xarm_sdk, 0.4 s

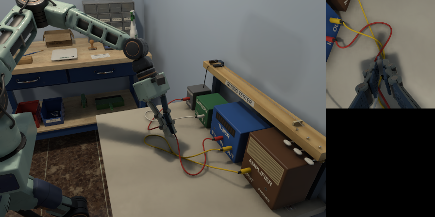R 522 -7 905, 25 -45 -86, -88 -47 -1, 11. Camera 302 -615 1390, 26 81 -53, 95 -31 1
arm.set_servo_cartesian([522.3, -7.5, 905.1, -179.6, -31.1, -62.0])
arm.set_gripper_position(65)

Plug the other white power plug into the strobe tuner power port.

arm.set_servo_cartesian([549.8, -5.1, 905.1, -179.7, -31.1, -44.9])
arm.set_gripper_position(0)
